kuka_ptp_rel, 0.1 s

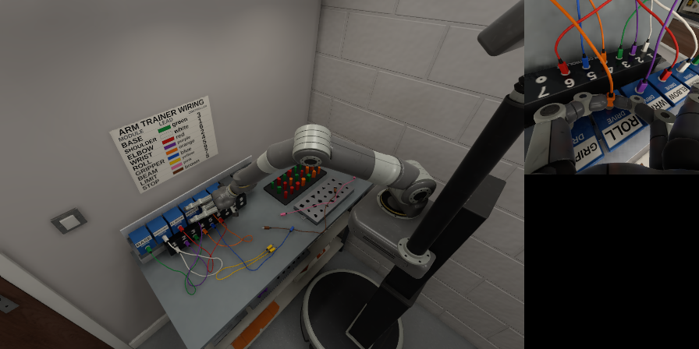R joints -54 59 -29 93 -55 -31 40, 676 450 177, 45 48 -75, -4 85 52, 7, tips 0 -18 156, 30 126 155, 0 12 160, -30 125 157. Torso joints 965. Base. Camera -53 759 1084, 56 -49 -67, -68 -74 -2

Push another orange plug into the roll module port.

PTP_REL {A1 0.12, A2 0.13, A3 0.06, A4 -0.22, A5 -0.16, A6 0.02, A7 0.13}
GRIP(0.0)
SET_thumb({thumb_x 0.0, thumb_y -2.1, thumb_z 1.9})
SET_index({index_x 0.0, index_y -2.2, index_z 1.5})
SET_middle({middle_x 0.0, middle_y 2.5, middle_z 1.4})
SET_ring({ring_x 0.0, ring_y -2.4, ring_z 1.8})
